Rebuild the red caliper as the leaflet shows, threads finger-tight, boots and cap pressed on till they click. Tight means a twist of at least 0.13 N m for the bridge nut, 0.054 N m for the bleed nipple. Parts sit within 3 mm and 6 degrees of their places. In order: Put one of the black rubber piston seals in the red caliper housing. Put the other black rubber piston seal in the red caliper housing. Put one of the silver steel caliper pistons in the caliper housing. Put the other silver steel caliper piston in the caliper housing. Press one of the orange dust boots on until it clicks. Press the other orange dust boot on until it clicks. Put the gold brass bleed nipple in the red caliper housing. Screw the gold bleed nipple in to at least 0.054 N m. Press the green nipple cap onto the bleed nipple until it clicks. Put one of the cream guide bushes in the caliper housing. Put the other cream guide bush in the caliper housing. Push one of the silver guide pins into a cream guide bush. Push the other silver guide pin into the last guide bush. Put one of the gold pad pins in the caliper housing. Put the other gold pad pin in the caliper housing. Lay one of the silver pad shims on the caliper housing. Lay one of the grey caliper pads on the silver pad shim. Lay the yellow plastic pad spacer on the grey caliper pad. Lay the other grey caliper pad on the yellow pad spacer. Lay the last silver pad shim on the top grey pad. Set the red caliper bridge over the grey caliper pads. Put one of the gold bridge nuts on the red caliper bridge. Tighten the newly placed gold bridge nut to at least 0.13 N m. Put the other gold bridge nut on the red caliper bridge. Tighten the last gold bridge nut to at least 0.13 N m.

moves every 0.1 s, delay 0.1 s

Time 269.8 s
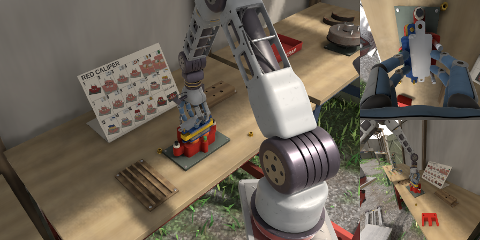C538 R503700509500600500431500572043t518471646i518529647m482530646r482470646e524562456

R500501500499500499500t500499500
hold
hold
hold
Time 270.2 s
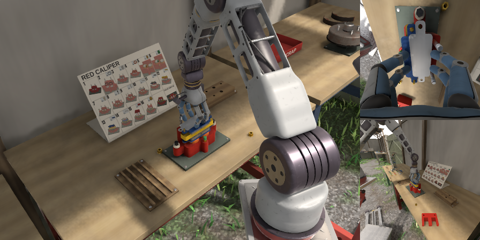C538 R502700509501600499431502572044t518470646i518530647m482530646r482470647e524562457

Rt500503500i500497500m500497500r500503500
Rt500507500i500493500m500493500r500507500
Rt500510500i500490500m500490500r500510500
Rt500502500i500498500m500499500r500502500
Rt500506499i500491498m500491498r500509498
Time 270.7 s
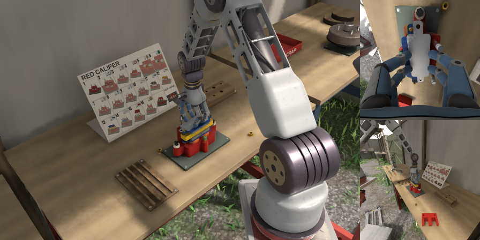C538 R502700509501600499431502572030t518477647i518524647m482524646r482475647e524562457

R500502500t500511496i500482494m500483494r500518494
Rt500517494i500475490m500475491r500526490
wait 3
R500500500
R500498500
R500497500
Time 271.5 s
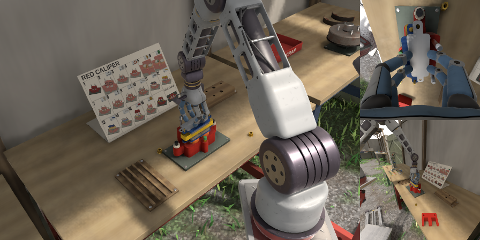C538 R502700509501600499431502572029t518478646i518522646m482523646r482475647e524562457

R500496500
R500494501
R500492501
R500491500
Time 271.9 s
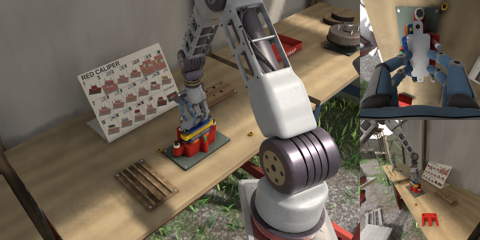C538 R502698509501600499431502572029t518478646i518522646m482523646r482475647e524561456

R500493499
R503496498500502500500
R507499496501503501500
R509500495501503502500
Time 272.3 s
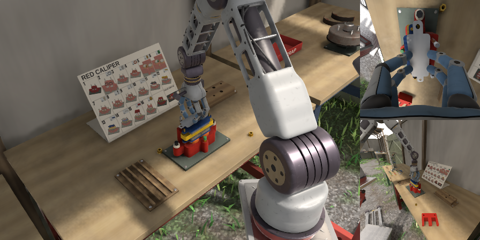C538 R503695509501600499432502573029t518478646i518522646m482523646r482475647e525559454

R508500496501503502500
R505500498
R502500499500501500500
hold
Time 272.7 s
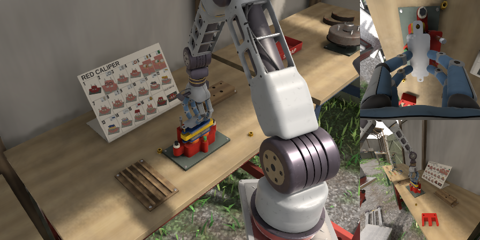C538 R506695507499600500435499576029t518478646i518522646m482523646r482475647e527557453

hold
R500501500500500499500
R500502500
R500503500
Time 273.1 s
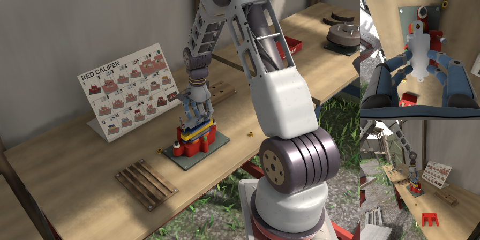C538 R506696507500600500435500576029t518478646i518522646m482523646r482475647e527558453

R500503500
R500504500
R500503500
R500503500
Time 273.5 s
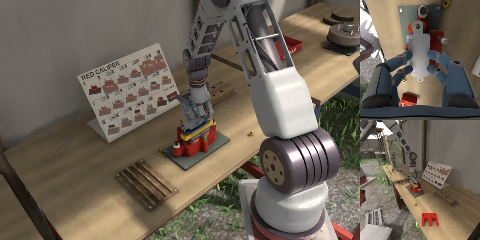C538 R506697507500600500435500576029t518478646i518522646m482523646r482475647e527558454

hold
hold
hold
R500504499
